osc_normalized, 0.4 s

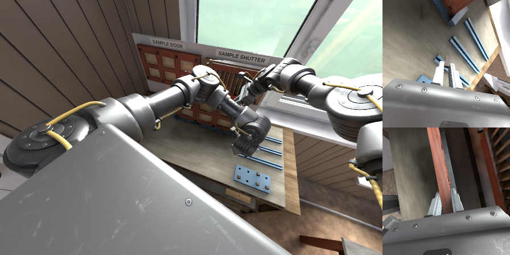R 629 137 238, -11 49 -87, 97 22 0, 22. L 512 -18 102, 47 -9 -88, 62 -68 40, 13. Base. Head 34 54. Camera 108 41 708, 48 33 -81, 56 -83 0

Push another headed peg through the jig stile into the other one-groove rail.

[0.000, 0.000, 0.000, 0.000, 0.000, 0.000, 1.00, 0.140, 0.206, -0.088, 0.337, -0.169, -0.252, 1.00, 0.000, 0.000, 0.000, 0.000, 0.000]
